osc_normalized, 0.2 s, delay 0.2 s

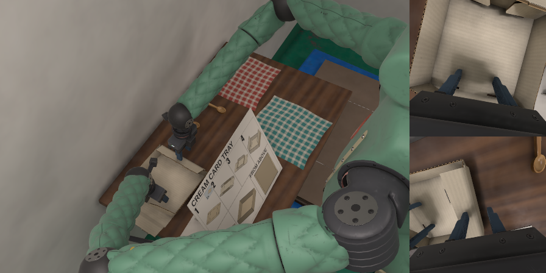R 696 -92 74, 0 0 -100, -9 -100 0, 42. L 711 77 17, -1 -34 -94, -100 5 0, 70. Base. Camera 136 738 1534, 29 -51 -81, -87 -49 -1

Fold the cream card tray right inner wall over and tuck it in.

[0.000, 0.010, -0.036, 0.000, 0.000, 0.000, 0.24, 0.000, 0.000, 0.000, 0.000, 0.000, 0.000, -0.27, 0.000, 0.000, 0.000]
